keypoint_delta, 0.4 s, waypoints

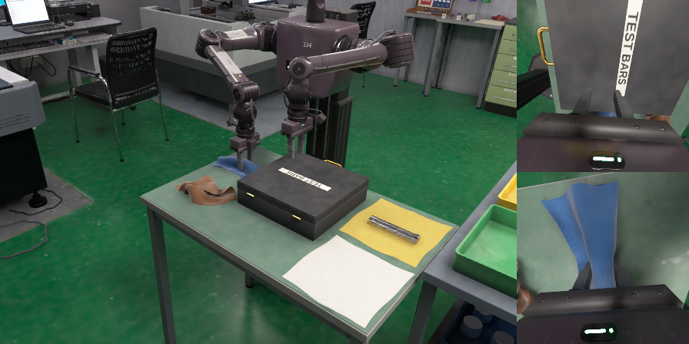R -41 774 1462, 0 100 0, 70 0 71, 39. L 133 649 1319, 0 100 0, -68 0 -73, 40. Base. Camera 797, 1 48 88, 100 -1 0

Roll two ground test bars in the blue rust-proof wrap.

R500489500505501505494501494 L500500500 B500500500
